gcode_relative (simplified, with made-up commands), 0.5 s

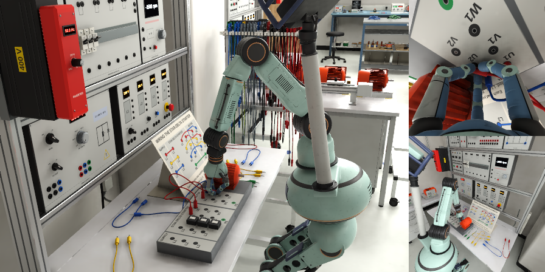R 314 165 61, 8 -15 -99, 97 23 5, 11, tips 0 -12 144, 13 4 143, -11 9 147. Base. Camera -184 1585 881, 33 -87 -36, -94 -34 -3

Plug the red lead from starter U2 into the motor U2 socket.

G91 G1 X0.4 Y-0.2 Z2.6 A0.0 B0.0 C0.0 S0.0
M100 (index) 0.2 4.2 1.9
M100 (middle) -3.0 -1.8 0.0
